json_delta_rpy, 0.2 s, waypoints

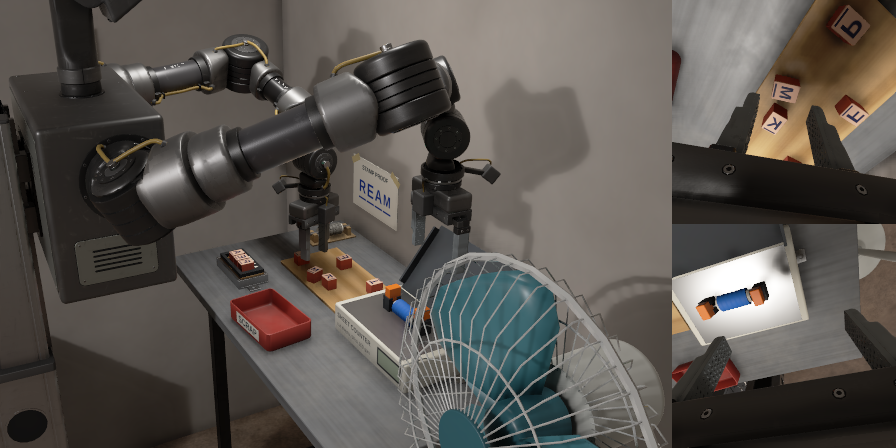R 551 -273 244, 0 0 -100, 0 -100 0, 110. L 508 128 82, -1 0 -100, 92 40 -1, 47. Camera -129 -1255 816, 41 82 -40, 90 -44 0

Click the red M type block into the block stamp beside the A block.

{"right": {"position": {"x": -0.6, "y": 1.0, "z": 0.5}}, "left": {"position": {"x": 0.0, "y": 1.6, "z": -6.4}, "rotation": {"roll": -0.2, "pitch": -0.3, "yaw": 0.1}}}
